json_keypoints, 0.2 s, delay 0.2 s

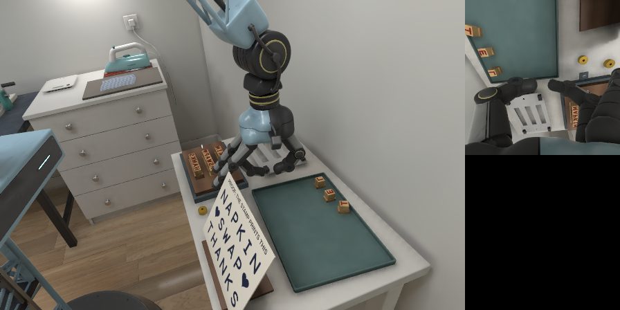R 669 123 77, 1 -1 -100, -100 3 -1, 18, tips 0 -22 158, 30 125 157, 0 20 160, -30 124 158. Base. Camera 583 -401 502, 1 82 -57, 99 -9 -12
{"arm": {"points": [668.0, 124.3, 197.2, 688.3, 122.1, 77.4, 650.2, 123.3, 77.0], "thumb": [0.0, -21.6, 158.0], "index": [30.3, 124.8, 156.7], "middle": [0.0, 19.8, 160.4], "ring": [-30.3, 123.8, 157.8]}, "base": [0.0, 0.0, 0.000]}

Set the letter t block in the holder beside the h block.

{"arm": {"points": [770.2, 63.8, 197.0, 790.3, 60.1, 77.2, 752.8, 66.6, 76.8], "thumb": [0.0, -22.1, 158.2], "index": [30.3, 124.7, 156.8], "middle": [0.0, 19.9, 160.3], "ring": [-30.3, 124.8, 156.6]}, "base": [-0.1, 0.1, 0.000]}
